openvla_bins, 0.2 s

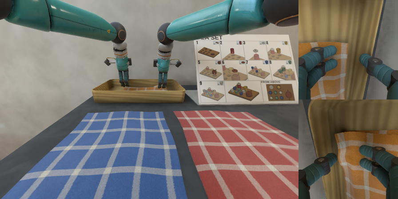R 65 -92 554, -1 67 74, 0 74 -67, 34, tips 0 -26 146, 12 25 146, -12 26 147. L -128 -102 563, -1 67 74, -2 -74 67, 34, tips 0 26 145, 12 -26 147, -12 -25 146. Base. Head 0 23. Camera 973, 0 -92 -39

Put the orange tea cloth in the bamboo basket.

127 123 129 133 127 130 69 128 128 128 128 128 128 128 128 128 128 122 129 133 130 129 71 128 128 128 128 128 128 128 128 128 128 128 128 128 128
